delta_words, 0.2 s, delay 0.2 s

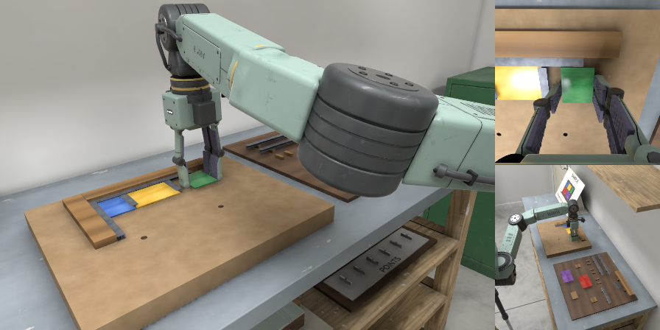R -97 262 597, 0 100 0, 78 0 63, 47. Base. Camera 313, -1 39 92, 100 3 0

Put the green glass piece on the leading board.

R left 4 away 6 tipaway 0 close 8 B500500500
